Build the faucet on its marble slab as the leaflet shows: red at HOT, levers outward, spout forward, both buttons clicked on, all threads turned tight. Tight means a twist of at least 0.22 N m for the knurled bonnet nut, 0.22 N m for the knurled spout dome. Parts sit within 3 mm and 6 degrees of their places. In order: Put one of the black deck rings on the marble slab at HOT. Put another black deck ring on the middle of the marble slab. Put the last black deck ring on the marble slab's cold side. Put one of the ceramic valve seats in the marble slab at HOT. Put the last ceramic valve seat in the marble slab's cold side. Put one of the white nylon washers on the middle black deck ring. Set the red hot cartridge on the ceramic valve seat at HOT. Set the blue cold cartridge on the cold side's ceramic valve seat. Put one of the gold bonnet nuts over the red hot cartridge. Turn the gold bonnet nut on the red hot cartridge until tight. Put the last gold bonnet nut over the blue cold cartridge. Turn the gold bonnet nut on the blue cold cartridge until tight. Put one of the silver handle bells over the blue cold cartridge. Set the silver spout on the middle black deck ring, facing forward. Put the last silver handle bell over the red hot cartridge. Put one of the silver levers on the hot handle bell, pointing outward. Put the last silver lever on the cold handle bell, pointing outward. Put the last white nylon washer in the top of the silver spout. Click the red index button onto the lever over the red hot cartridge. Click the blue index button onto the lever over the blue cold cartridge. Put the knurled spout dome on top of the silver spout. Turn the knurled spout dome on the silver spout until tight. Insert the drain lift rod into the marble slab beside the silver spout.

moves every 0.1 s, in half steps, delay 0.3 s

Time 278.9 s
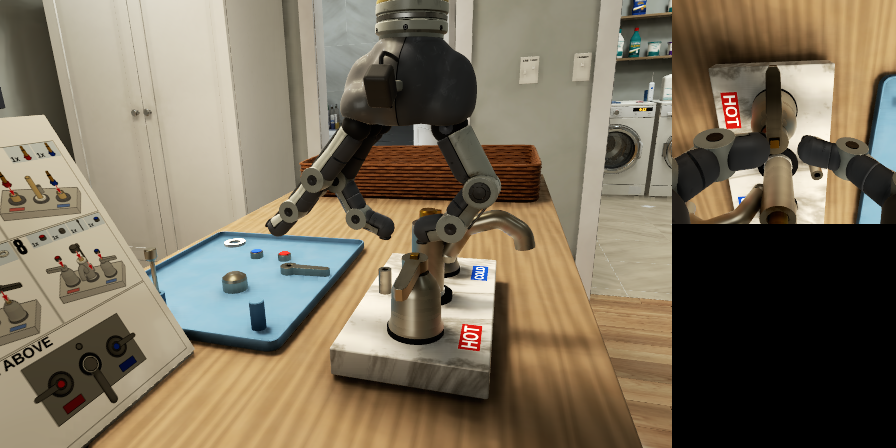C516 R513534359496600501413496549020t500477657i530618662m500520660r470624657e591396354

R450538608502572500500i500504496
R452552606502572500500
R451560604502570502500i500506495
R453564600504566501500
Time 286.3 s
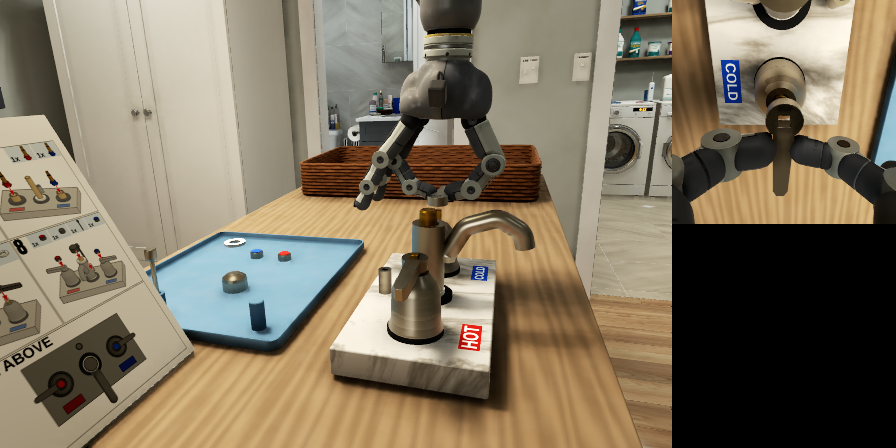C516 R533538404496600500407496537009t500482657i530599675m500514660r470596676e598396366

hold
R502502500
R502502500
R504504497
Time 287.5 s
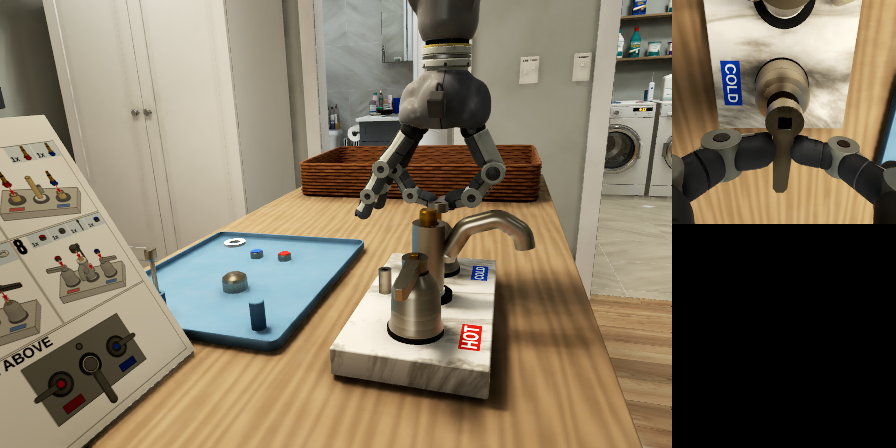C516 R534540404497600500407498537009t500482657i530599675m500514660r470596676e597397368

R504484497
hold
hold
hold
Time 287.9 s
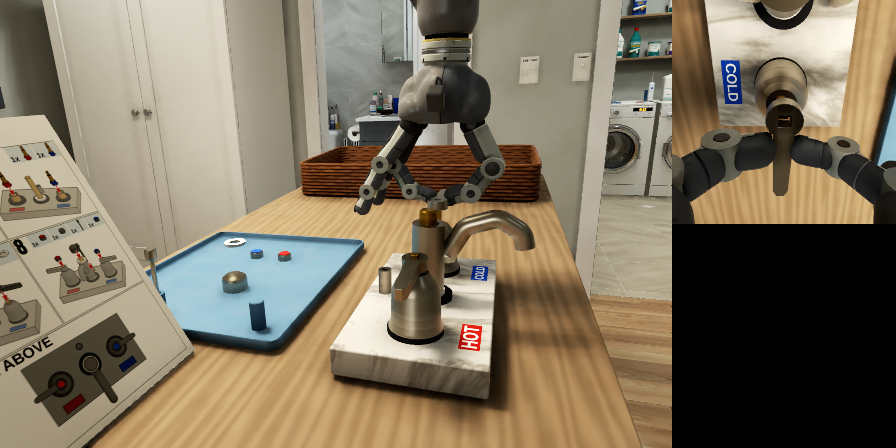C516 R533538403497600500407497537009t500482657i530599675m500514660r470596676e598396366

R502504502
R502508502502498502500
R502508500
R504506497
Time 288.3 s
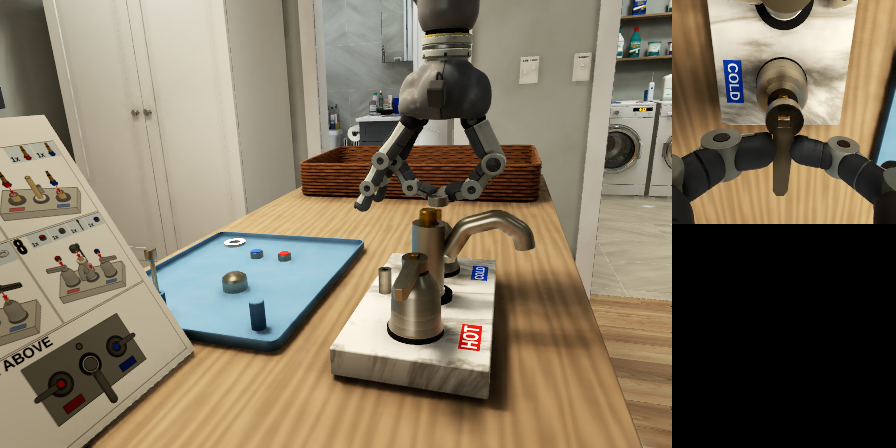C516 R534537403497600500407497537009t500482657i530599675m500514660r470596676e598396366

R504504499
R504504499
hold
R502502498
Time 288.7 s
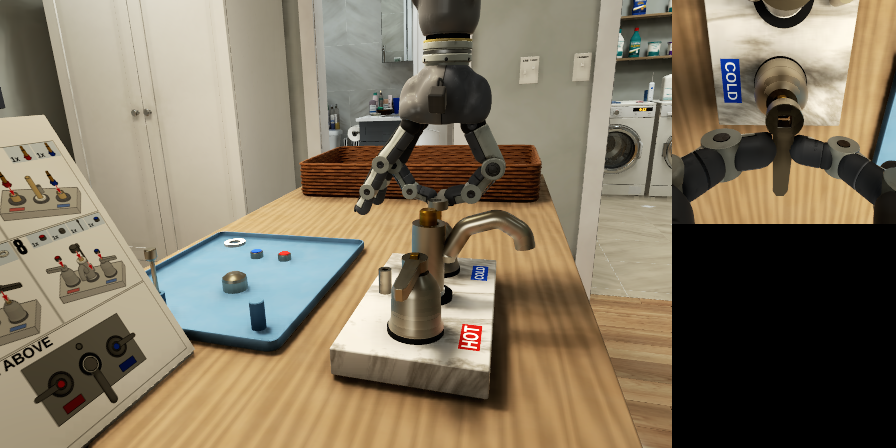C516 R534539404497600501407497536009t500482657i530599675m500514660r470596676e598396366

R502502498
R504504499
hold
R502502500
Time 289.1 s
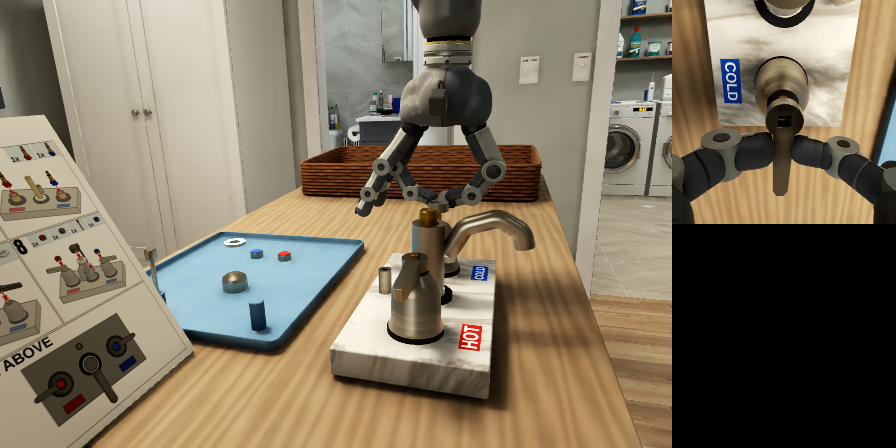C516 R534539404497600501407497536009t500482657i530599675m500514660r470596676e597397367

R502504500
R502504500
hold
hold
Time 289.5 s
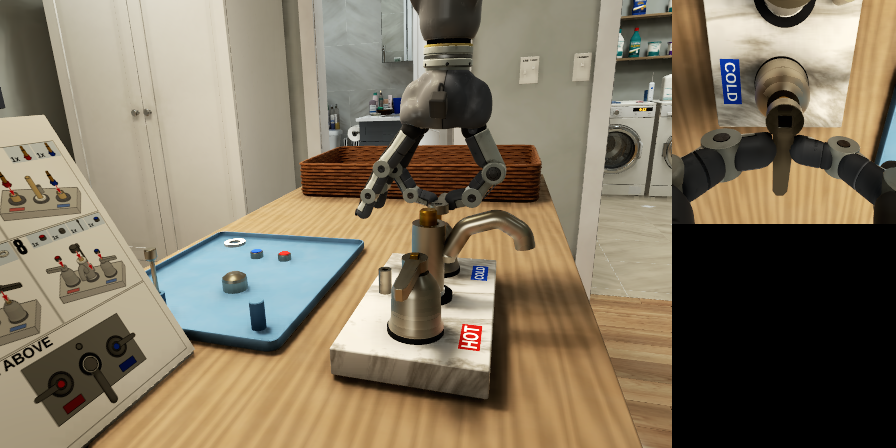C516 R534540404497600501407497536009t500482657i530599675m500514660r470596676e597397367

R502506498502500500500
R502512498
R502512500
R504508499
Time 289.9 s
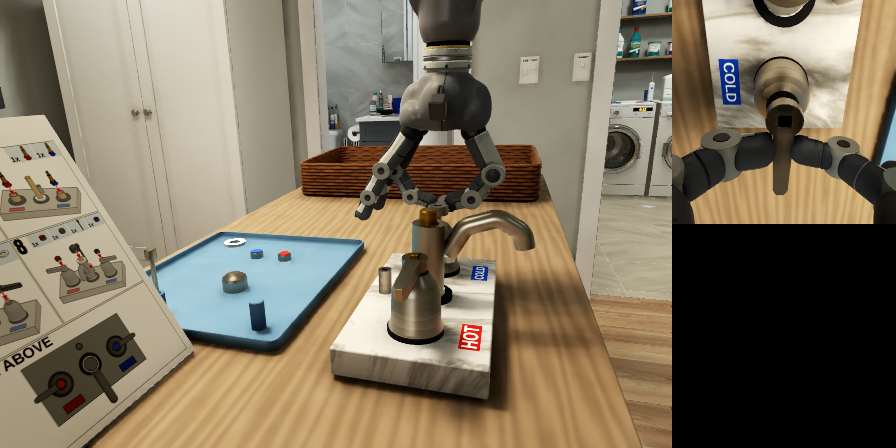C516 R534541404497600501407497536009t500482657i530599675m500514660r470596676e596397367

R504504499502500502500e483512527
Re482512525
hold
hold
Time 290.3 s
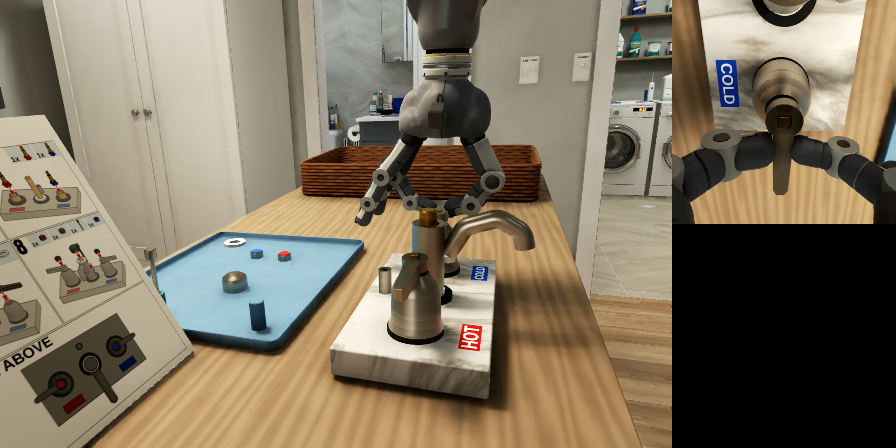C516 R534543404497600502407497536009t500482657i530599675m500514660r470596676e596398369

Rt500502499m500495498
Rt500500501m500499500
Rt500498500m500501500
Rt500497500m500503500
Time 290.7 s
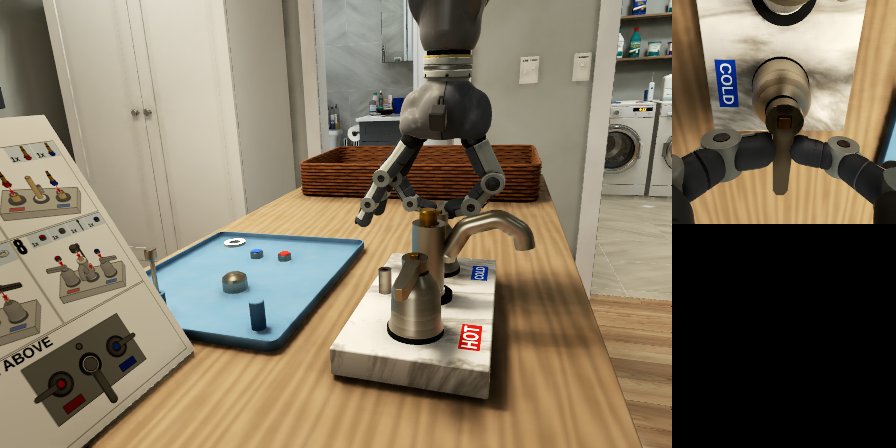C516 R534543404497600503407496536009t500482657i530599675m500514660r470596676e596397369

Rt500496499m500504499
hold
Rt500499500i500510494m500503500r500511494
Ri500515491r500519489
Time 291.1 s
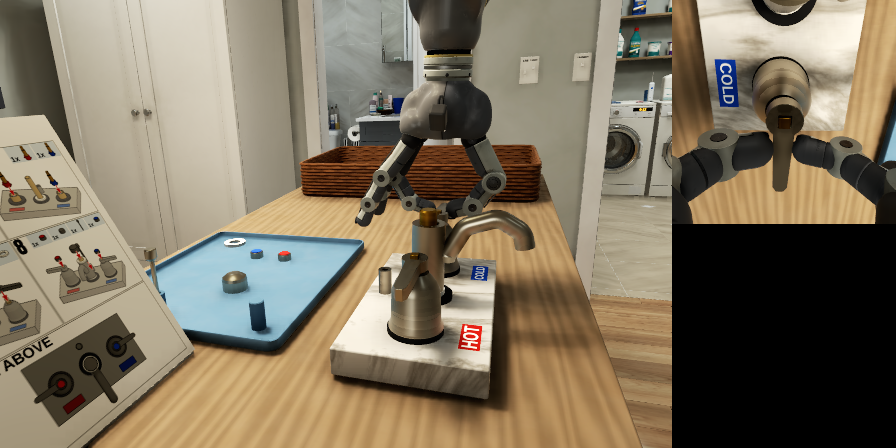C516 R534543404497600503407496536014t500480658i530599675m500517661r470596676e596397369

R502496498i500516490m500501500r500520488
R502486498i500514490r500517488
R504472499i500509492r500511492
R504462499i500506495r500507494
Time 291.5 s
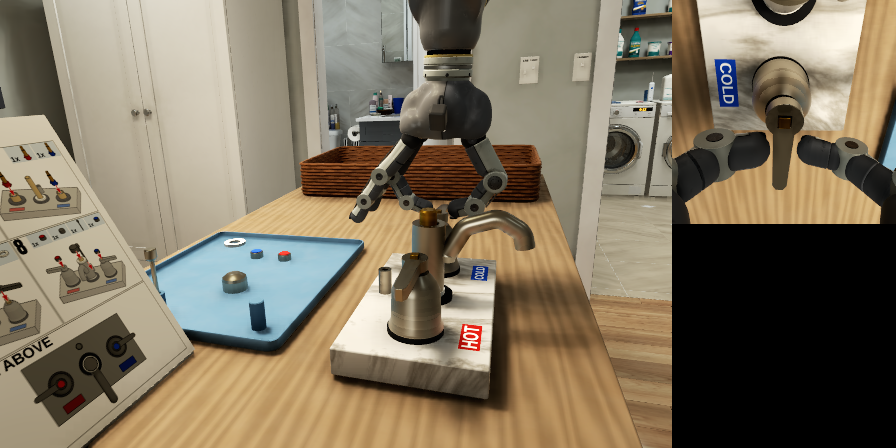C516 R534543404497600503407496536019t500478658i530610668m500520660r470609668e596397369

R502468500i500505496
R502484500
Ri500504496r500501499
hold
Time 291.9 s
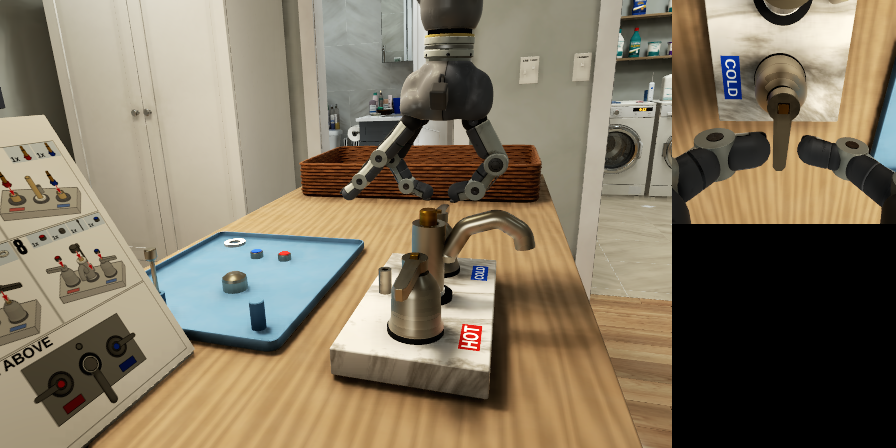C516 R534536404496600503407496536019t500478658i530620662m500520660r470623658e599396365

R504502497i500504497
Ri500505496
R500500502498500500500t500496500i500503497m500504500
R480496516496500499500t500489500m500511500
R459496530493498495500t500490500m500510500
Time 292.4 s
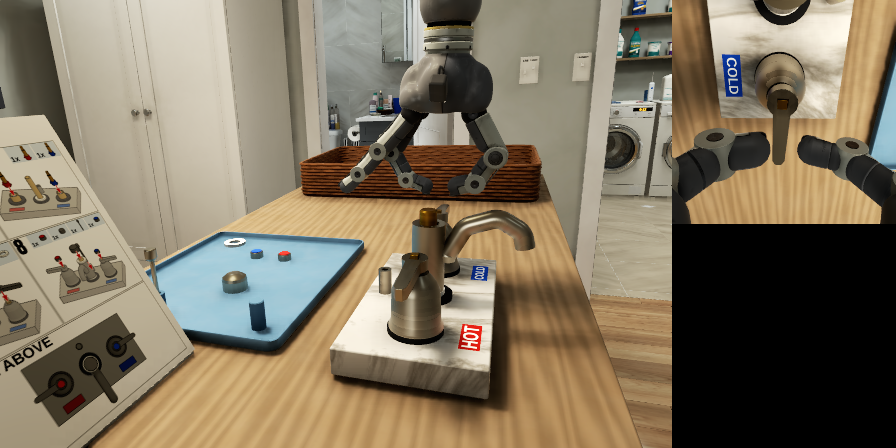C516 R534535404497600503407496536019t500478658i530622660m500520660r470624657e600395364

R437500544491498494500i500503497
R424508554491500494500
R415518562489500494500
R408528563489498494500
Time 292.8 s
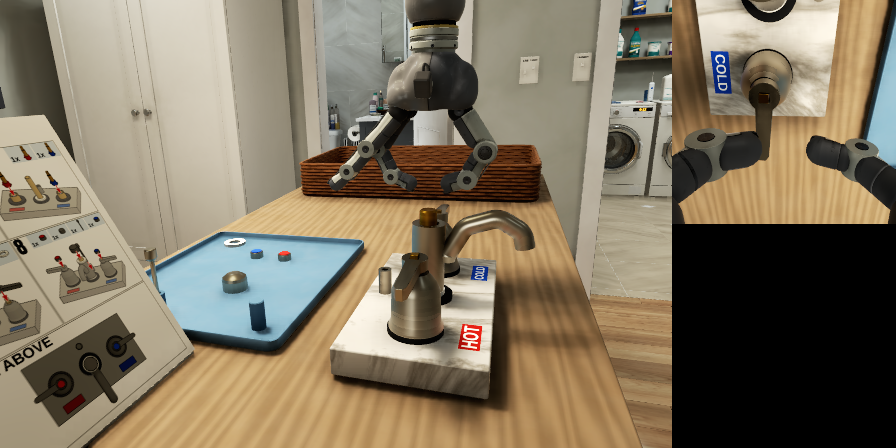C516 R529534407498600500406499535035t500470658i530622659m500528660r470624657e596397369

R410536563489498494500
R415538560489498496500
R424536554491498495500
R431534549493498495500
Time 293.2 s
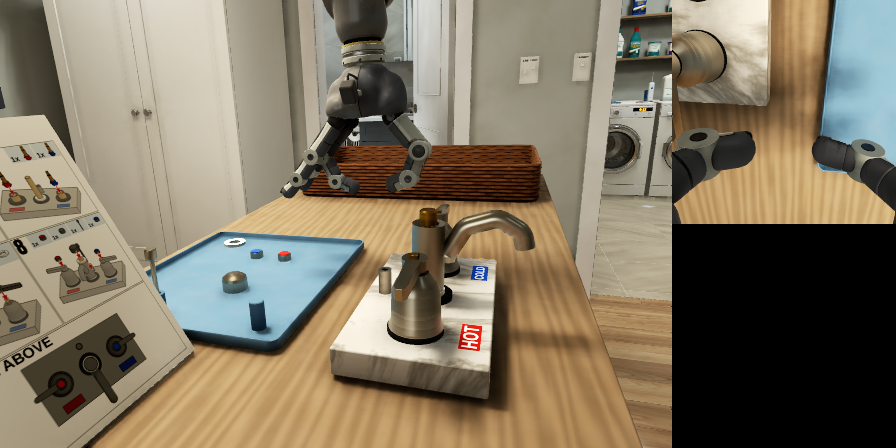C516 R510538421505599491406507534040t500467658i530622659m500531660r470624657e581410387

R437532544493498497500
R444528538493498497500
R453528535493498497500
R462528525496498499500
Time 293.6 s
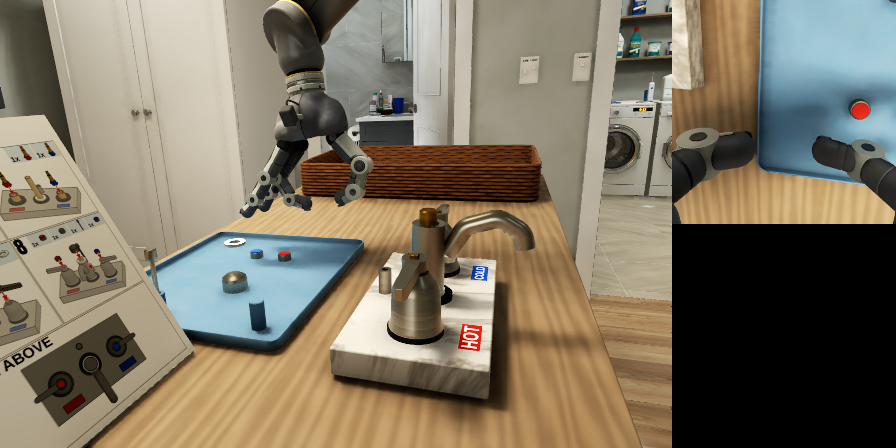C516 R490547434511598482407516532040t500467658i530622659m500531660r470624657e561436401

R473528519498498500500
R486518511500498500500
R500508502500500500500
hold
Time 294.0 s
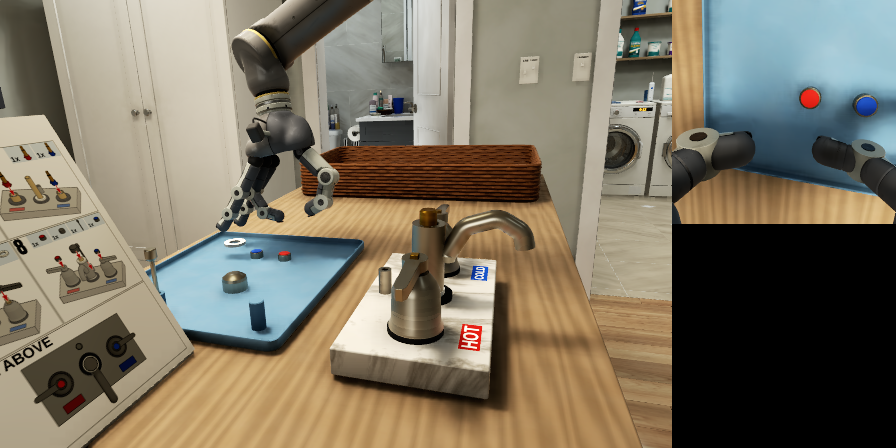C516 R480552441514596477407521530040t500467658i530622659m500531660r470624657e553452404

hold
R507514495
R507526495
R507528495
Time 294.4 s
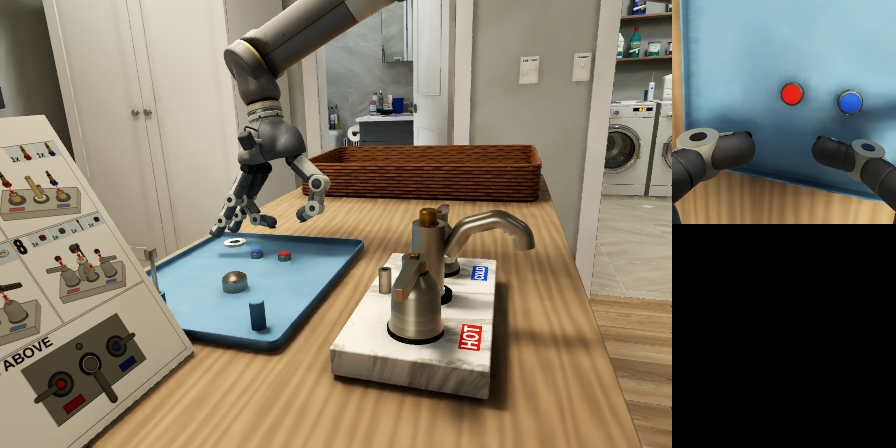C516 R477554443515596477407521529040t500467658i530622659m500531660r470624657e550459404

R507520495
R511510492
R514502487500500502500
R518500485
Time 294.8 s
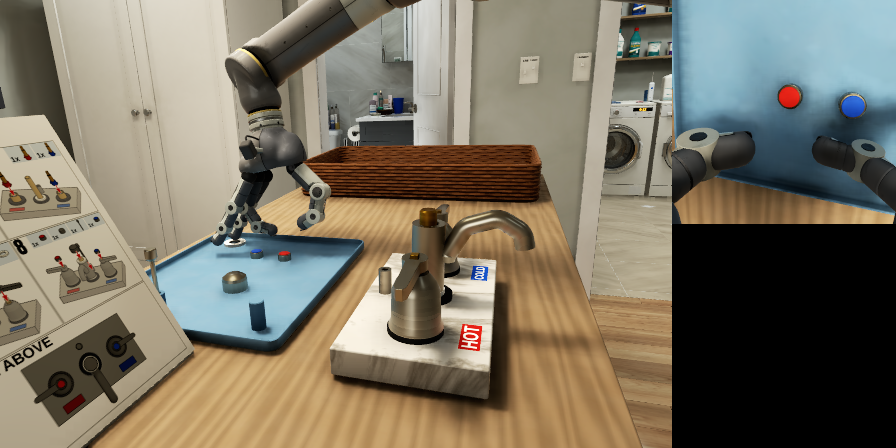C516 R477559443515596477407521529040t500467658i530622659m500531660r470624657e549461405

R519500482
R518500485
R516500487
R510494490
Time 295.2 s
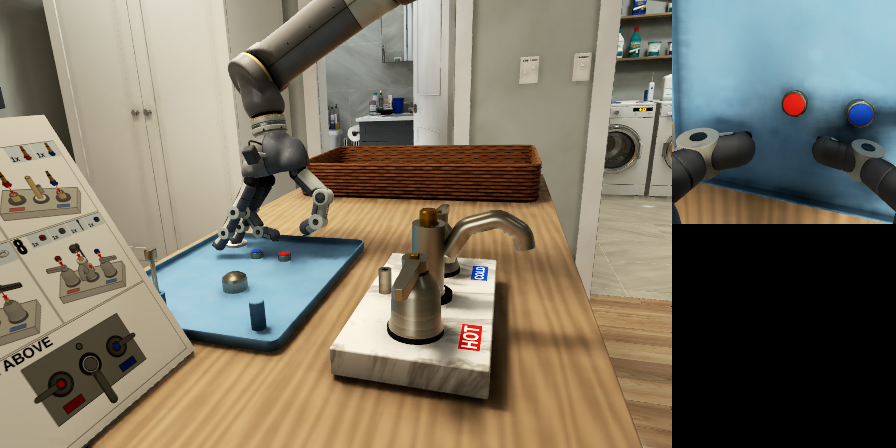C516 R479560441514596477406520529040t500467658i530622659m500531660r470624657e551458405

R507488495
R506480497
R506474497
R504482497
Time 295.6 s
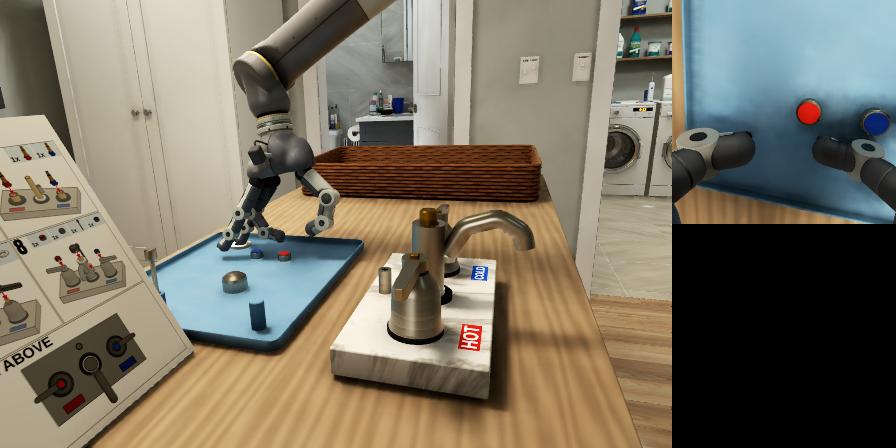C516 R481559439514596477406520529040t500467658i530622659m500531660r470624657e553453404

hold
R506502497
hold
R502500500502500502500
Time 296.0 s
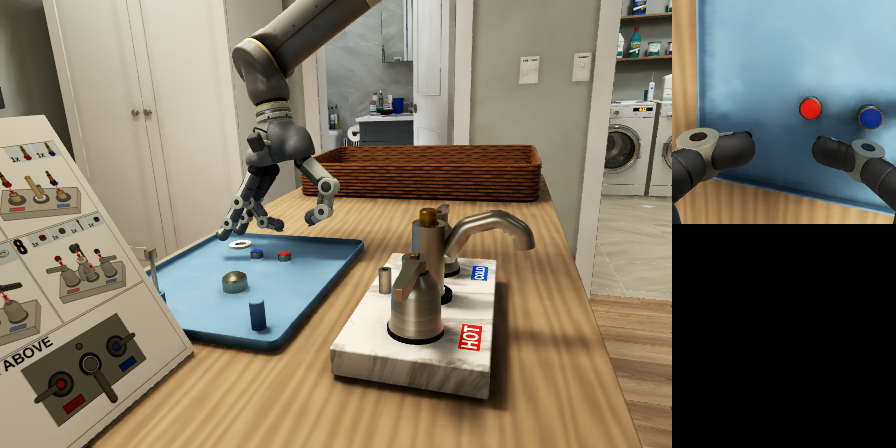C516 R481555439514596477406520529040t500467658i530622659m500531660r470624657e553451404

R482498511507502505500
R458494526512504510500
R436496538519504515500
R423500546524504518500
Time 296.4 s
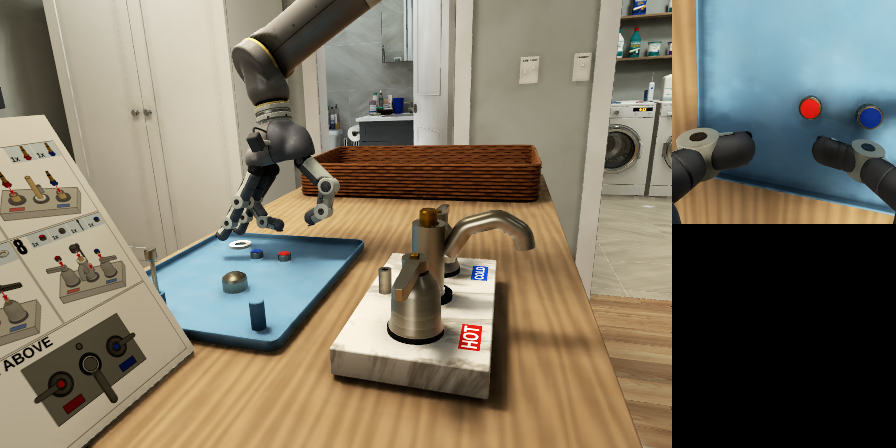C516 R480555439513596477406520529040t500467658i530622659m500531660r470624657e553451404

R424512544524504518500
R438522537523502516500
R461534523516502511500
R485538509509502506500
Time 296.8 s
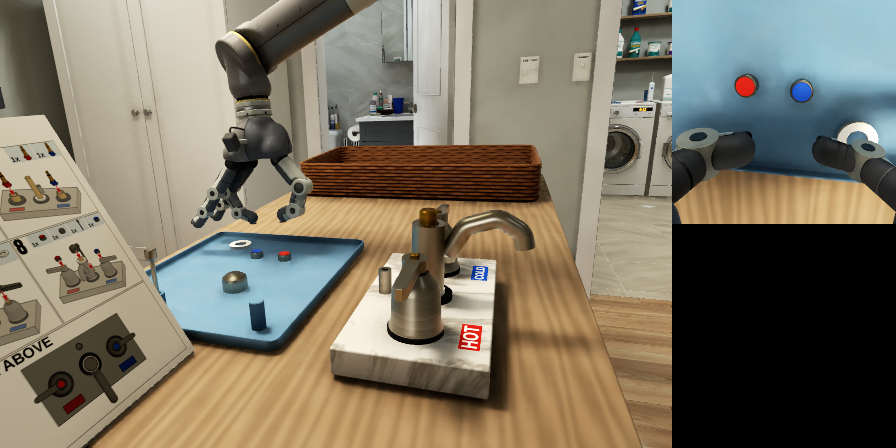C516 R463554450502600492406505534040t500467658i530622659m500531660r470624657e546462401

R502526500505500505500
hold
R515498491
hold
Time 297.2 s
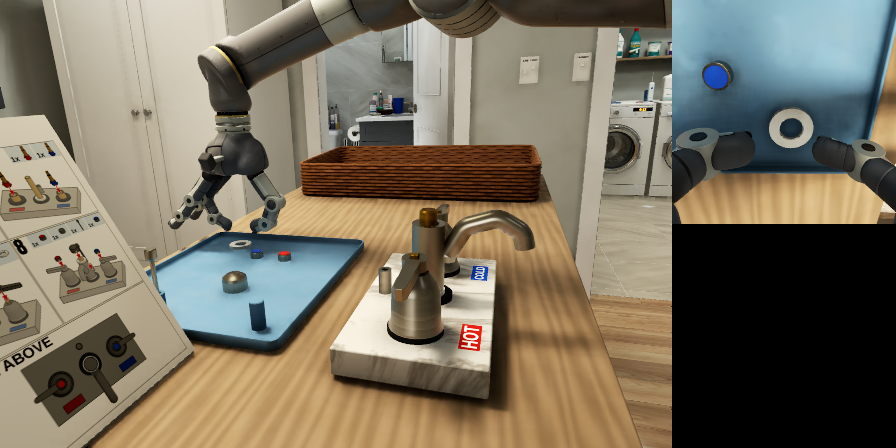C516 R454562456496600501407496536040t500467658i530622659m500531660r470624657e542473400

hold
hold
R515512493
R515524493500500500500
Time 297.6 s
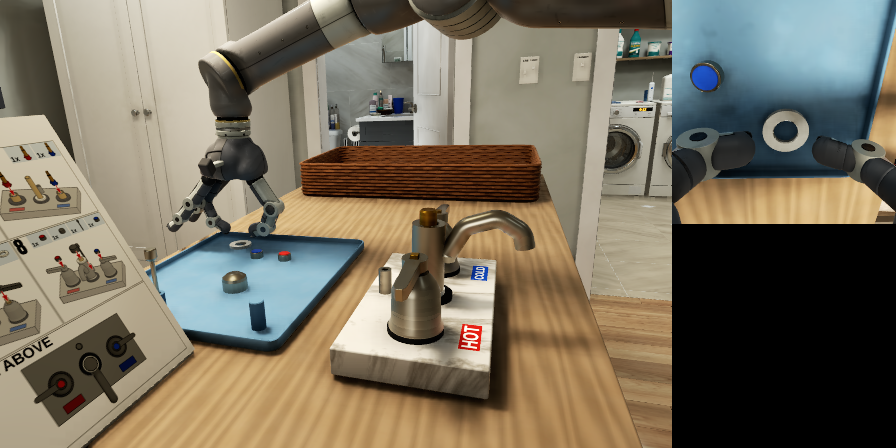C516 R453562456495600501407495535040t500467658i530622659m500531660r470624657e542472400

R515528491
R514520489502500502500
hold
hold
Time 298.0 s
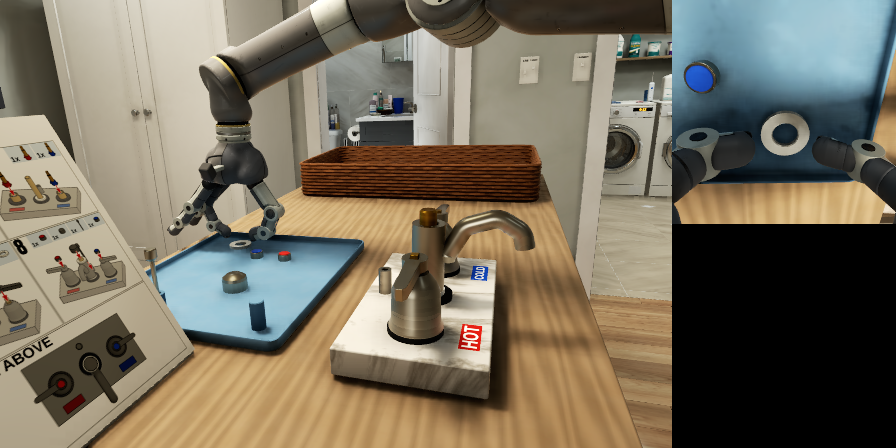C516 R453564456495600501407495535040t500467658i530622659m500531660r470624657e541475400

hold
hold
hold
Rt500507500i500502498m500495500
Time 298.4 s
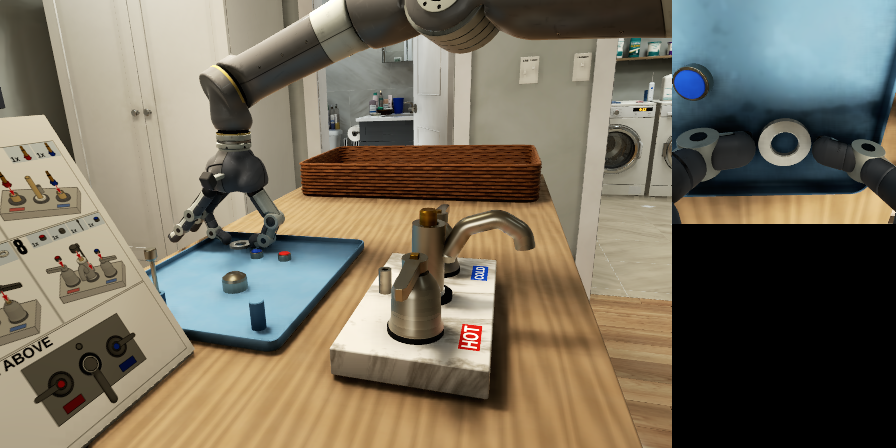C516 R453567456495600502407495535040t500467658i530622659m500531660r470624657e541476400

hold
Rm500495500
Ri500503497m500495500
Rt500499500i500503497m500497499r500500501
Rt500500498i500499500m500494497r500494505
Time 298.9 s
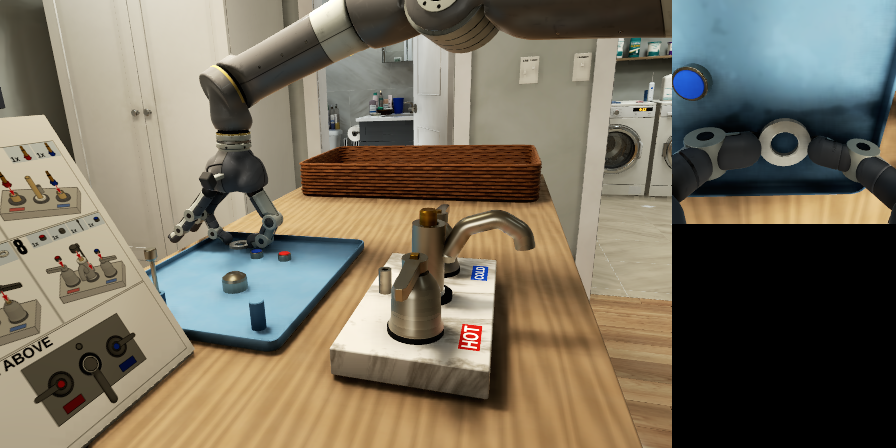C516 R453567456495600502407495535032t500472658i530621660m500527660r470624657e541476400

Ri500496503m500495497r500493506
Rt500503499i500495504m500495498r500491507
Rt500504499i500497502r500496503
R517498491i500499501r500498501
